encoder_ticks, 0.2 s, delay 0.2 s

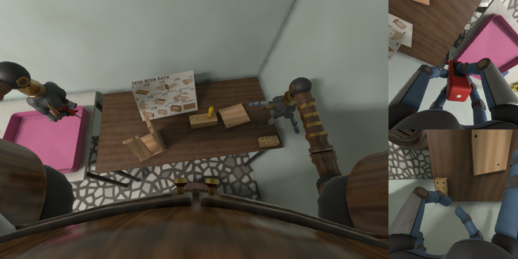R joints 82 35 -85 101 36 -102 47, 569 -446 236, 0 0 -100, 80 -60 0, 20, tips 0 -20 163, 146 0 157, 0 20 162, -146 0 157. L joints 99 84 -105 118 63 -74 21, 505 619 421, 19 18 -97, -98 8 -17, 31, tips 0 25 175, 15 -12 173, -21 -25 176, -34 13 179. Torso joints 616. Base. Camera 100 -4 1078, 42 1 -91, 2 -100 0
2986,2449,1077,3201,2457,889,2585,20,0,-20,163,146,0,157,0,20,162,-146,0,157,3169,3002,854,3396,2766,1208,2291,31,0,25,175,15,-12,173,-21,-25,176,-34,13,179,616,0,0,2048

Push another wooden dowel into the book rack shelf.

2981,2450,1080,3194,2457,892,2584,20,0,-19,163,146,0,157,0,20,163,-146,0,157,3168,3001,856,3395,2767,1210,2291,16,5,-4,156,-11,-2,155,-10,15,150,21,6,136,616,-1,2,2048
